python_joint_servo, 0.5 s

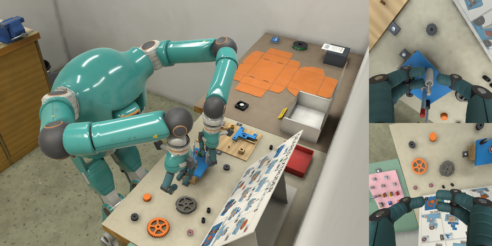R joints 127 64 -83 80 110 -98 -45, 560 -209 1053, -1 0 -100, 0 100 0, 18, tips 0 -18 129, 12 17 130, -12 17 130. L joints 126 46 -94 92 -70 77 29, 502 35 924, -3 -2 -100, 77 -63 -1, 18, tips 0 18 129, 12 -17 131, -12 -17 131. Torso joints 411. Base. Camera 937 -683 1783, -46 62 -64, 80 61 1
right.servo_j([2.218, 1.119, -1.453, 1.400, 1.916, -1.716, -0.790])
right.gripper.move(0.018)
right.move_thumb(0.000, -0.018, 0.129)
right.move_index(0.012, 0.017, 0.130)
right.move_middle(-0.012, 0.017, 0.130)
left.servo_j([2.202, 0.796, -1.643, 1.599, -1.219, 1.341, 0.515])
left.gripper.move(0.018)
left.move_thumb(0.000, 0.018, 0.129)
left.move_index(0.012, -0.017, 0.131)
left.move_middle(-0.012, -0.017, 0.131)
torso.move(0.411)
base.move(0.000, 0.000, 0.000)

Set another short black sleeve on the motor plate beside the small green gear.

right.move_index(0.012, 0.017, 0.131)
right.move_middle(-0.012, 0.017, 0.131)
left.servo_j([2.263, 0.822, -1.598, 1.570, -1.161, 1.431, 0.483])
left.gripper.move(0.019)
left.move_thumb(0.000, 0.019, 0.129)
left.move_index(0.012, -0.018, 0.131)
